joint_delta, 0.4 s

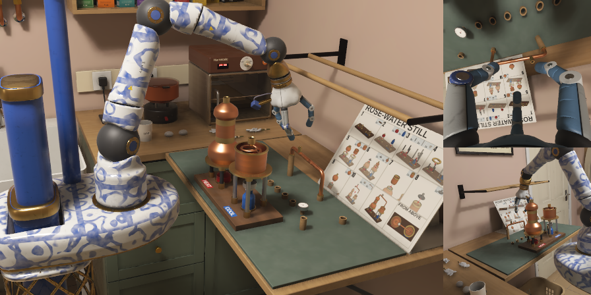R joints -36 18 -48 100 24 49 -70, 574 -22 214, 36 2 -93, 62 74 26, 69, tips 0 -43 147, 37 21 147, -37 22 147. Torso joints 541. Base. Camera -116 -1215 708, 33 86 -38, 94 -35 3

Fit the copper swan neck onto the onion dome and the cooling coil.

R629601595467642438262501t500500500i500500500m500500500 B500500500
